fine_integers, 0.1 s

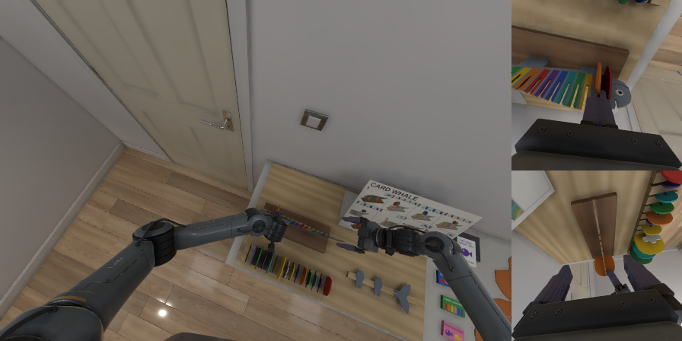R 348 -323 223, 15 60 -79, -97 24 0, 94. L 378 -59 155, 33 -7 -94, 24 97 1, 3. Base. Camera 218 8 1040, 39 5 -92, 13 -99 0
34818,-32263,22307,-15827,20162,5409,9400,37787,-5857,15513,3365,27743,-392,271,0,0,0

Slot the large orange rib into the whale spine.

34843,-32260,22323,-15826,20160,5411,9400,37691,-5876,15049,3362,27743,-394,1772,0,13,-1
